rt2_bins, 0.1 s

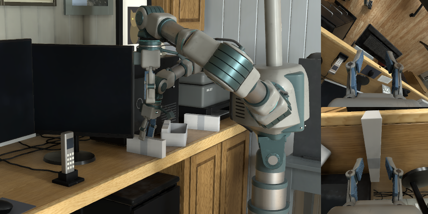R 471 -274 900, 19 -9 -98, 44 90 0, 50. L 383 304 1161, 0 0 -100, -21 98 0, 50. Base. Camera 195 1702 1405, 11 -98 -19, -99 -11 1

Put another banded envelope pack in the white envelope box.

0 128 128 127 128 128 128 122 128 128 128 128 128 128 121 128 128 128
